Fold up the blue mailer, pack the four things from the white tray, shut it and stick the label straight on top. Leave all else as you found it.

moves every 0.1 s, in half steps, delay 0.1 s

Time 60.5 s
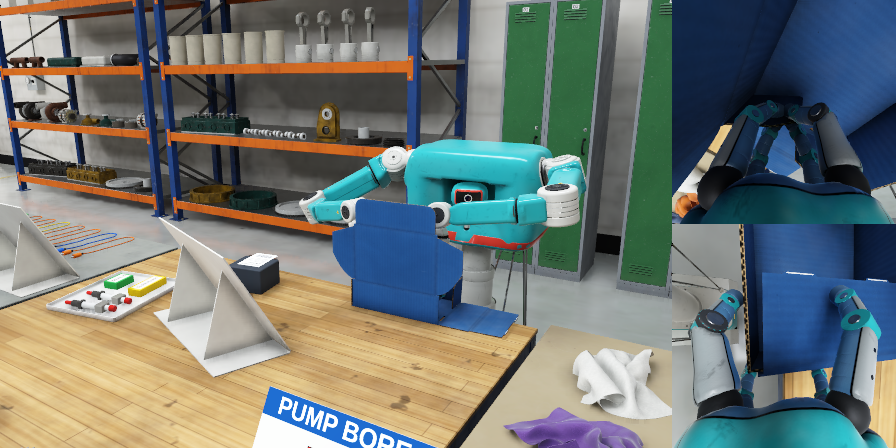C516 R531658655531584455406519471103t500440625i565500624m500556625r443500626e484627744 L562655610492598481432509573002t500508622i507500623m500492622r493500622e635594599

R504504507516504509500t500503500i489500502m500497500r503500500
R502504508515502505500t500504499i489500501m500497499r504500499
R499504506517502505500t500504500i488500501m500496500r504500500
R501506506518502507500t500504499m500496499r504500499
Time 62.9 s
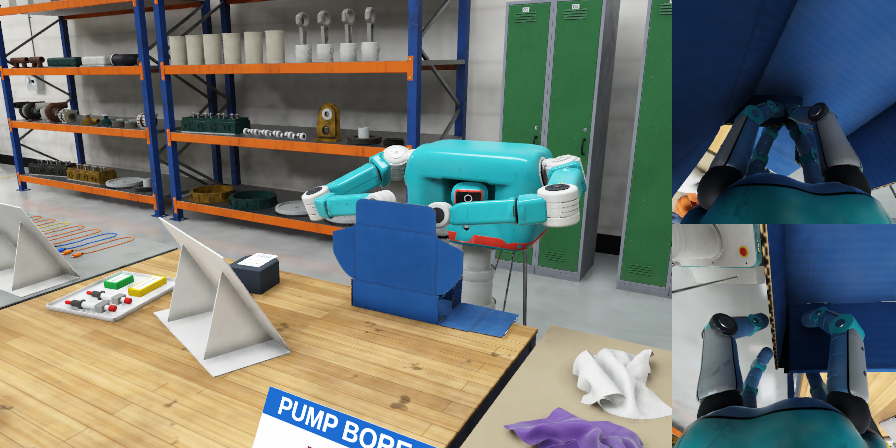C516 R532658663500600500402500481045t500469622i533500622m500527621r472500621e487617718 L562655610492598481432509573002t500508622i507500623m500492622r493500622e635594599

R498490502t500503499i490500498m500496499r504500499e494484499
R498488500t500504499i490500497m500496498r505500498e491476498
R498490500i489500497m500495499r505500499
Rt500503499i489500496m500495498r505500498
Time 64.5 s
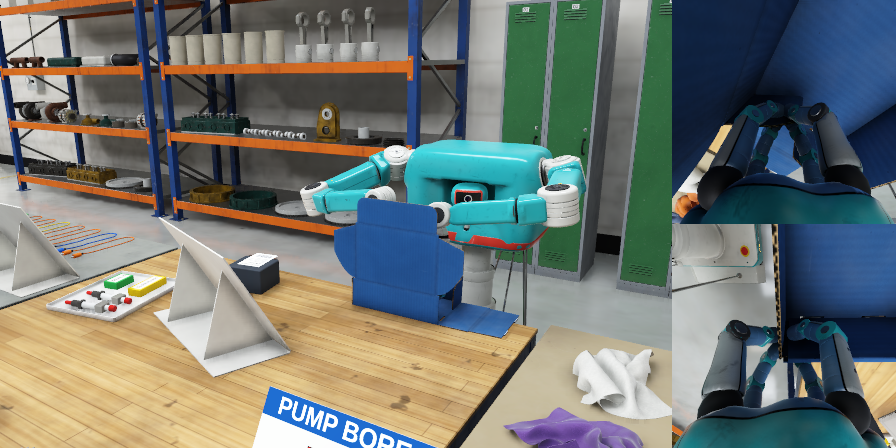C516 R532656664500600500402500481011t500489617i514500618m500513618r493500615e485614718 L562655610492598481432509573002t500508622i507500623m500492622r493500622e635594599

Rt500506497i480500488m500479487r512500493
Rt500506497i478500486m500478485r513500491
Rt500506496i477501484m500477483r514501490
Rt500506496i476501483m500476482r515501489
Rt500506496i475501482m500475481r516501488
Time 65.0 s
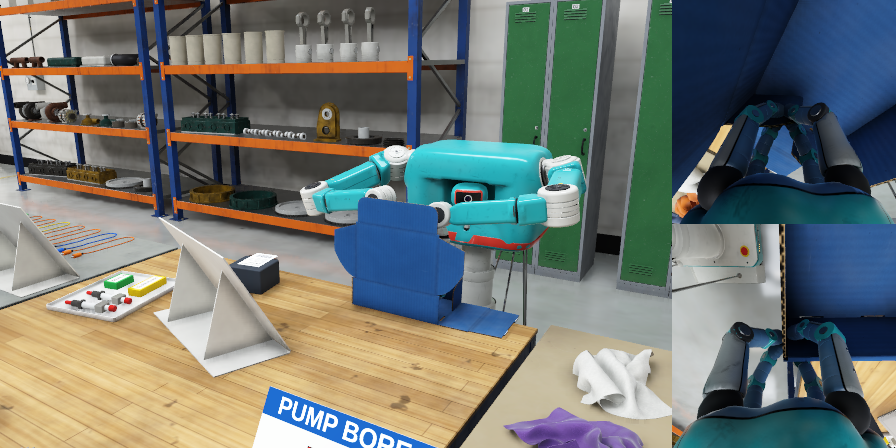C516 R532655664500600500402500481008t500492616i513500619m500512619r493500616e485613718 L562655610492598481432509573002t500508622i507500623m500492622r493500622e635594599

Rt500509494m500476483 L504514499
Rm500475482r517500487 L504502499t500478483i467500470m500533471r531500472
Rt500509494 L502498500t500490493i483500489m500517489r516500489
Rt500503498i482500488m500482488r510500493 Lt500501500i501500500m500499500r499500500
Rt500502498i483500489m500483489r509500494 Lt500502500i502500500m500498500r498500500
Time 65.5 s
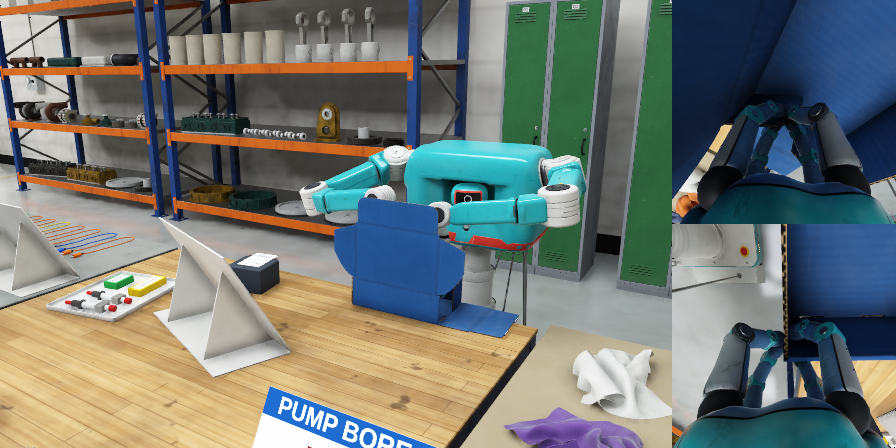C516 R531655663500600500402500481006t500493616i513500619m500512619r493500616e485613718 L562655610493598481432509573002t500508622i507500623m500492622r493500622e635594599

Ri482500489r510500494 Lt500503500i503500500m500497500r497500500
Rt500502498i483500489r509500494 Lt500503500i503500500m500496500r497500500
Lm500497500
Lt500502500i502500500m500497500r498500500
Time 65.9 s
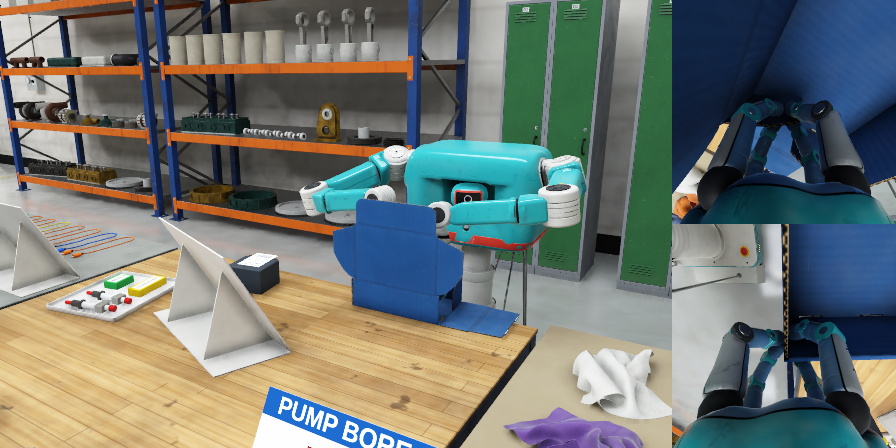C516 R531655663500600500402500481007t500492616i513500619m500512619r493500616e485613718 L562655610492598482432508573009t500511622i510500623m500489622r490500622e636594599

L500496502t500500501i499500501m500500501r500500501
L500462508504510501500t500497501i496500500m500503501r504500501
L496418519511522502500i495500500
L468420535513526503500t500495500i494500500m500505500r506500500
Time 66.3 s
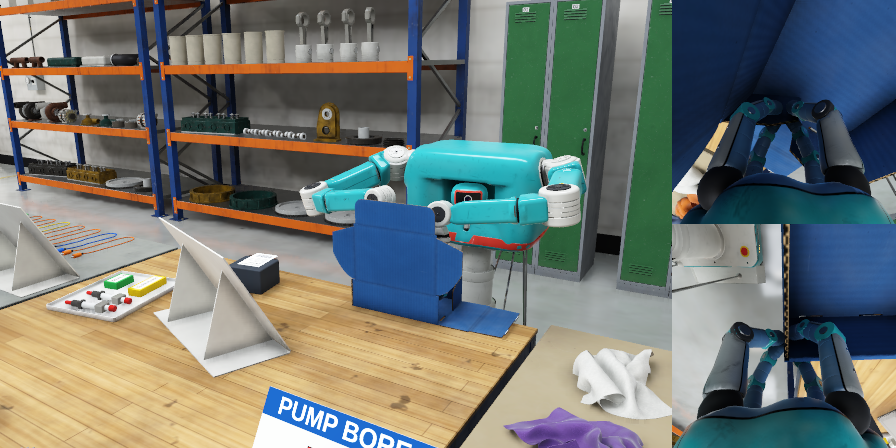C516 R531655663500600500402500481007t500492616i513500619m500512619r493500616e485613718 L562652611492598484434507575011t500512623i511500624m500488623r488500624e636592599

L431454553513528503500t500495500i495500500m500500499r507500499
L409484562513530503500t500495500i495500500
L403496563511530504500t500494500
L403498565511528506500t500496497i493500496m500506498r507500496
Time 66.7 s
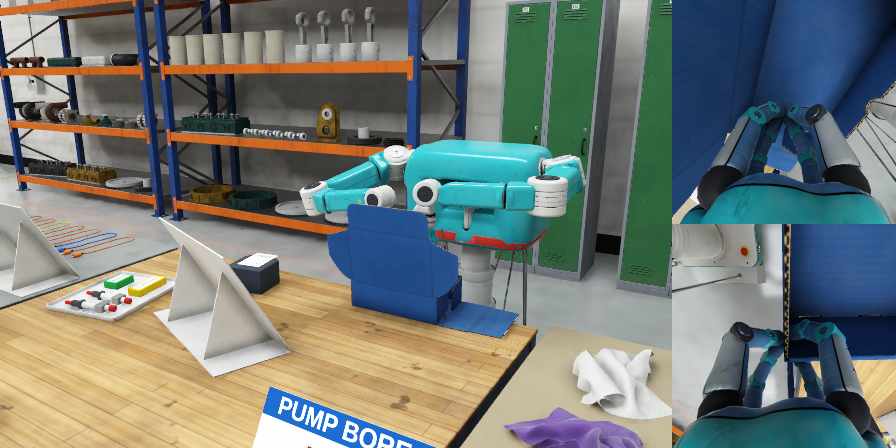C516 R531655663500600500402500481007t500492616i513500619m500512619r493500616e485613718 L549641621487599496452497588006t500508624i507500624m500489623r493500624e626589603

L403500565512528508500t500494496i491500495m500509497r509500495
L403500563510528508500t500494496
L405500562510528508500m500507498r508500496
L434506544507520507500
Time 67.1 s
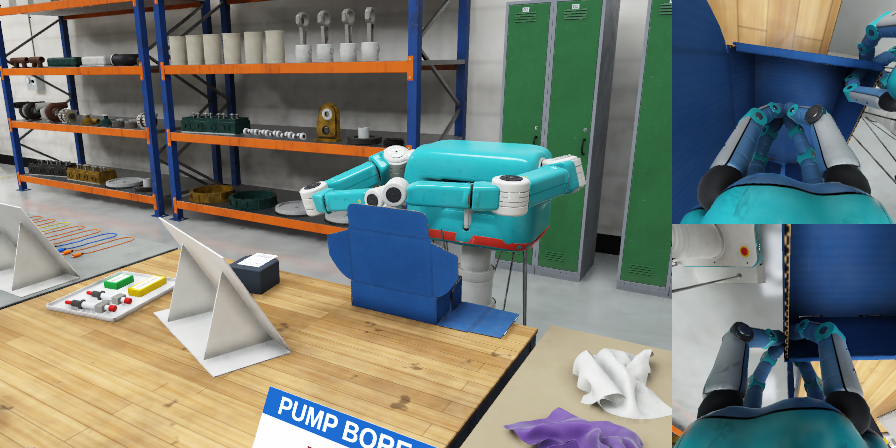C516 R531655663500600500402500481007t500492616i513500619m500512619r493500616e485613718 L527642635483598508472488595003t500508624i506500624m500491623r494500624e608591619

L473516520
L496518501m500507497
L502518498498500502500t500495497i492500496
L502512500
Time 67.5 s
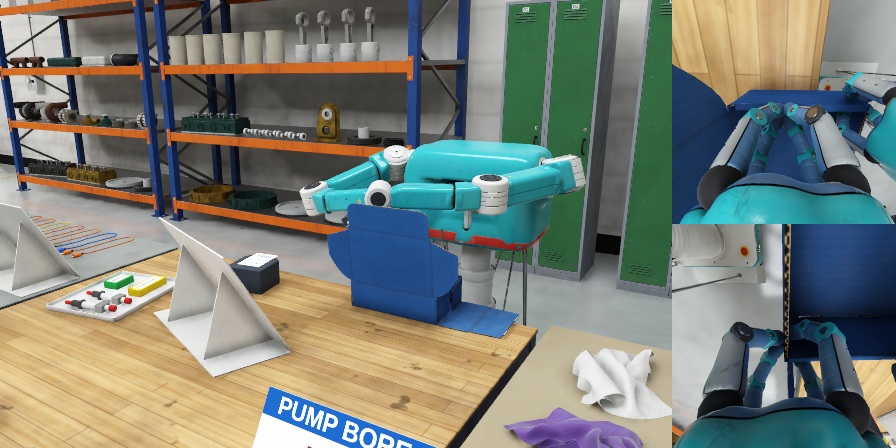C516 R531655663500600500402500481007t500492616i513500619m500512619r493500616e485613718 L519645641482597513481484597003t500508624i506500624m500492623r494500624e601593629

Rt500505497i480500487m500481487r512500492 Li493500496
Rt500507496i477500484m500478484r515500489 Lr508500496
Rt500509494i474500481m500475481r518500486 Lm500506497
Rt500509494i474500480m500474480
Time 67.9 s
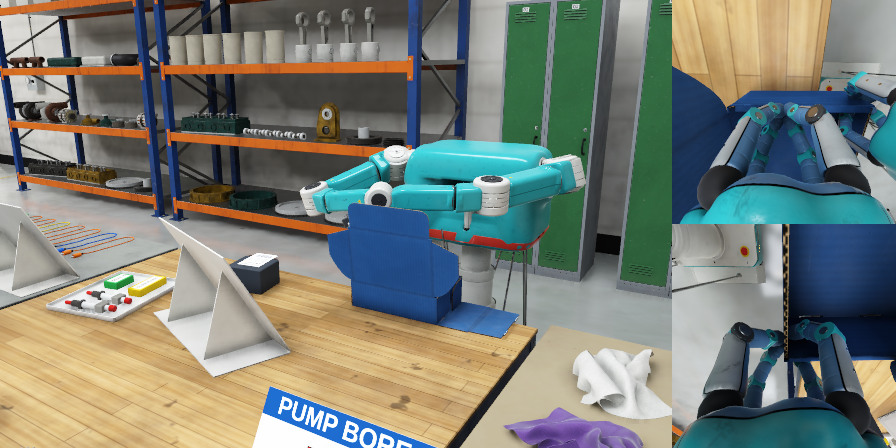C516 R531655664500600500402500481006t500493616i513500619m500512619r494500616e485613718 L519645641481597512482484597003t500508624i506500624m500492623r494500624e601593628

L502512500
L502518500
R502498500 L502522500r507500496
R502500500 L502526500
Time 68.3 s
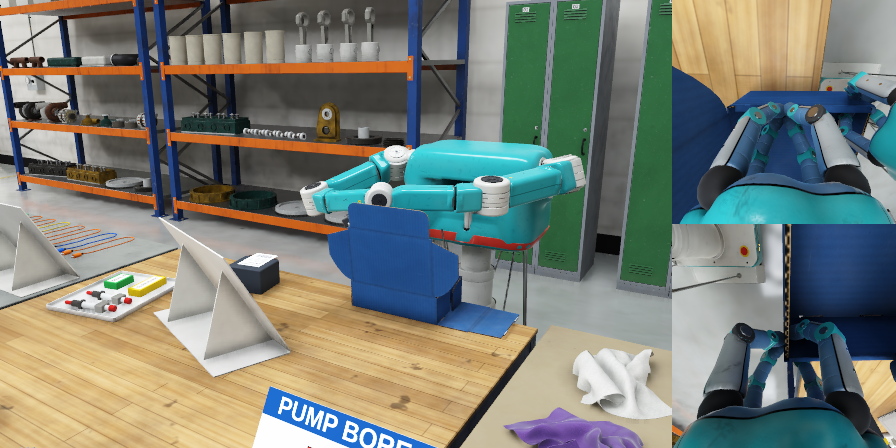C516 R531656664500600500402500481005t500494616i513500619m500512619r494500616e485614718 L519645641480597513482484597003t500508624i506500624m500492623r494500624e601593628

R500498500 Lt500496497i493500497
hold
R500494498500500500500 Li494500497
hold
hold
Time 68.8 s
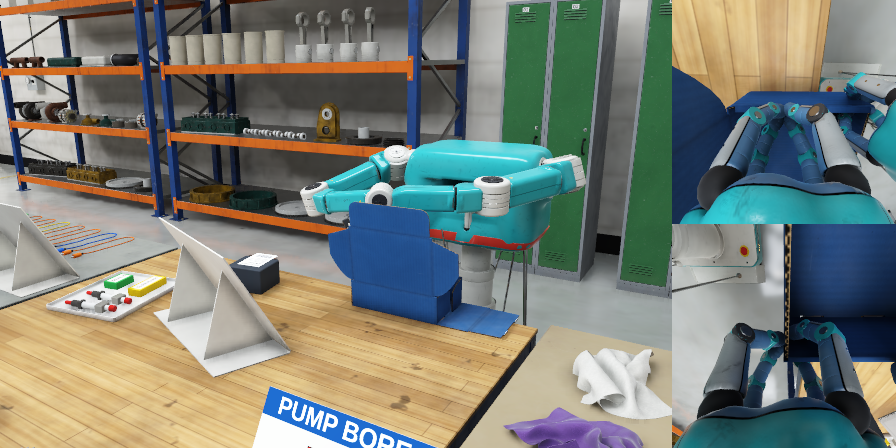C516 R532656664500600500402500481005t500494615i514500619m500512619r494500616e485614718 L519646642480597513482484597003t500508623i505500623m500492623r494500624e601594628

Rt500507495i475500481m500476482r516500487 L502524498t500496498
Rt500499500i484500490m500485491r507500495
Rt500489505i501500500m500502500r492500504
Rt500482507i511500503m500512504r482500507 L500522498m500505497
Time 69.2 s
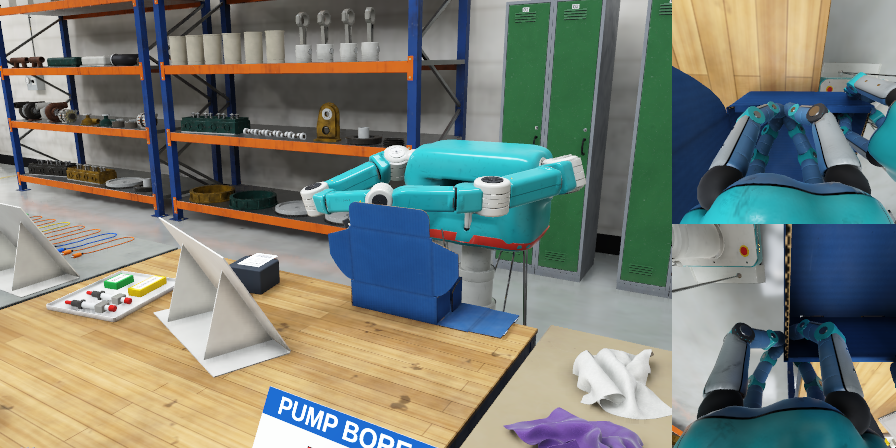C516 R532656664500600500402500481007t500492616i514500619m500512619r493500616e485614718 L519646642480597513482484597003t500508623i506500623m500492623r494500624e601594628

Rt500484506i512500504m500514504r480500507 L500504498
Rt500489504i512500504m500513504r486500505 L500488498
Rt500497502i505500502m500506502r494500502 L500484498
R501498504t500499500i501500500m500501500r499500500 Li494500497
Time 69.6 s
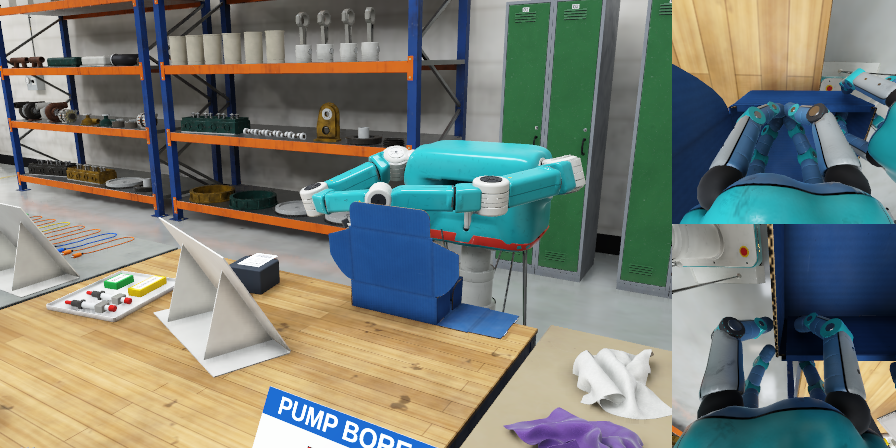C516 R531656663500600500402500481039t500474624i526500624m500526624r475500624e485614718 L518645641481597512482484597003t500508623i506500623m500491623r494500624e601593628

Rt500501500
hold
Rm500499500
hold
L502496502
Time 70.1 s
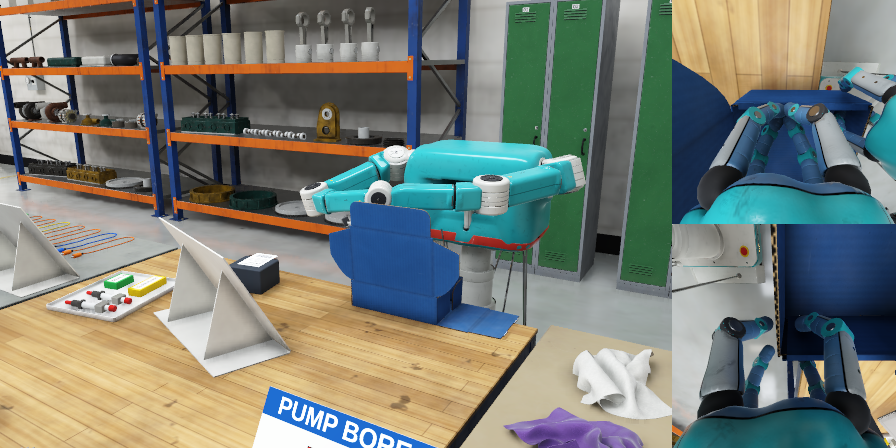C516 R531656663500600500402500481037t500475624i525500623m500525623r475500623e485614718 L519644641481597512481484597003t500508623i506500623m500491623r494500624e601593628

R502498502 L504496501t500497498
hold
hold
hold
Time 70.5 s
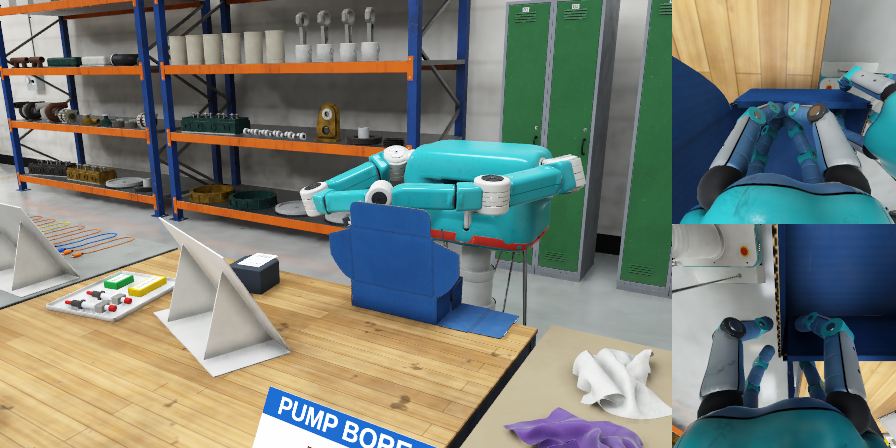C516 R532656663500600500402500481037t500475624i525500623m500525623r475500623e485614718 L519644641481597512481484597004t500509623i506500623m500491623r494500624e602593627

L500484502
L506472499
L534472477501496506500t500501500i499500500m500502500r502500500
L565480456502492510500t500499500m500504500
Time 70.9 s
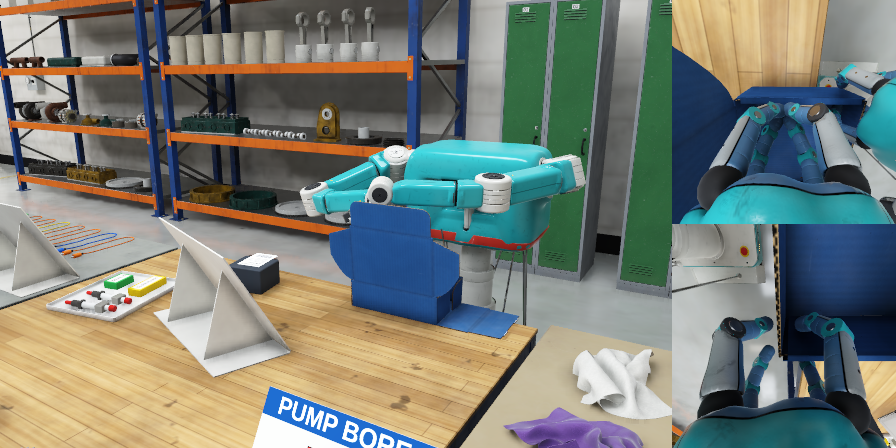C516 R532656664500600500402500481037t500475624i525500623m500525623r475500623e485614718 L520641641480597512481484597004t500509623i506500623m500491623r494500624e602591627

R502492500 L586484442503490514500i499500500
R500470502e495474495 L602482438503488516500m500505499r502500499
R501448504e490448492 L615480436503488516500t500505499i508500499m500496498r493500498e639514410
R502440502e492446491 L626478439504488518500t500513499i516500499m500487498r485500498e650516424
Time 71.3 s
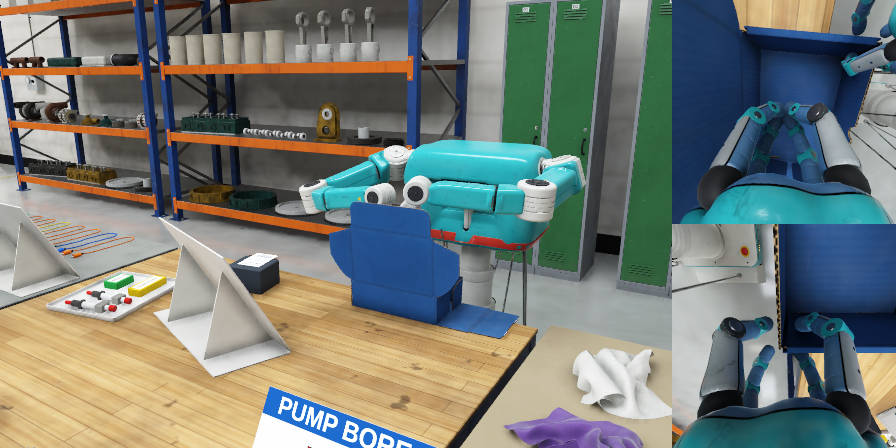C516 R531652664500600500402500482037t500475624i525500623m500525623r475500623e485611717 L540637627469594512475480595005t500510624i507500624m500491625r493500625e623592606

R503446493t500495500i505500500m500505500r495500500e497452486 L630478445504488518500t500520499i524500499m500479498r477500499
R506466462t500489500i511500500m500511500r489500500e511468465 L630478449506488517500t500525500i528500500m500473500r472500500
R510484431 L631480451506488517500t500526500i528500500m500472500r471500500
R511492416 L634490456506488517500t500526500i528500500m500471500r471500500
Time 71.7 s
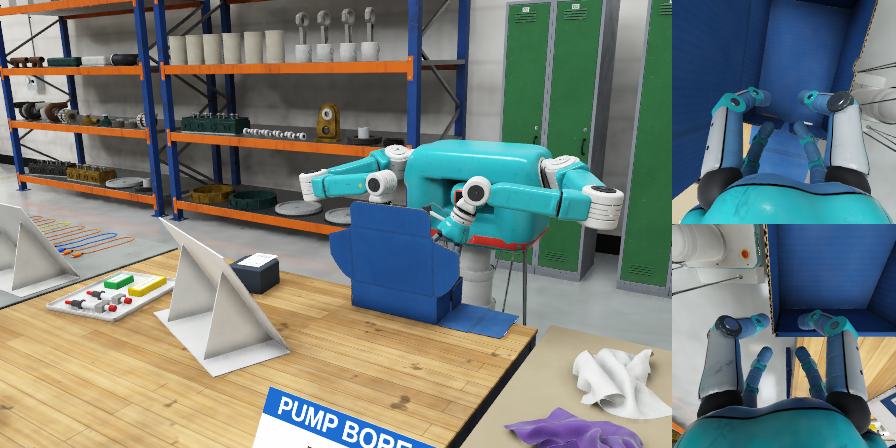C516 R532643658500600500402500482049t500468624i531500623m500531623r469500623e485601713 L568633615454588511469473591049t500533623i531500623m500470623r470500623e658594593

R511494416 L634502468506490517500t500526500i528500500m500471500r472500500
R512498418 L634524489508490517500t500526500i528500500m500471500r472500500
R511508424 L634542505508490519500t500520499i521500499m500478499r478500499
R508538449 L631550514508490519500t500511500r487500499
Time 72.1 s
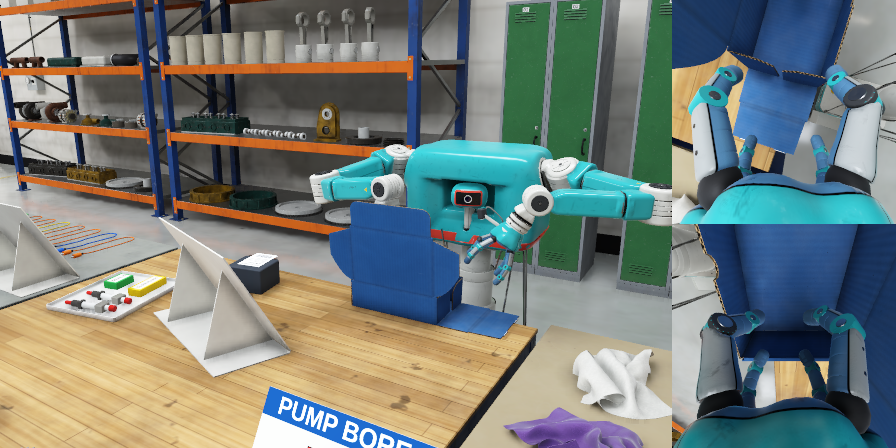C516 R535643639500600501402501482058t500464624i536500623m500536623r464500623e493600700 L597636609442581511466464587118t500566624i566500624m500435624r435500624e696594598

R504562479 L624550517508490517500m500496499r496500499
R501568496 L605548515507492515500t500501500
R500560500 L588546513507492513500
R500554502 L575554509507492513500
